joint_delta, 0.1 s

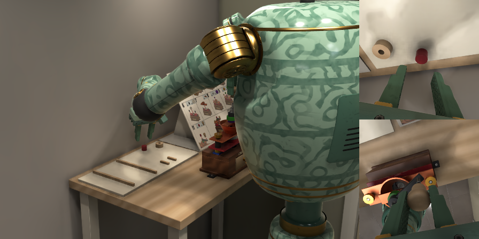R joints 73 21 -68 107 128 -140 -66, 415 -66 243, 1 0 -100, 32 -95 1, 28. L joints 55 18 -55 62 62 -84 55, 619 170 61, 34 -3 -94, 8 100 0, 36. Torso joints 395. Base. Camera -888 939 697, 81 -49 -32, -52 -85 0

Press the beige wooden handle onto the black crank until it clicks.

R483499505494485503487472 B500500500
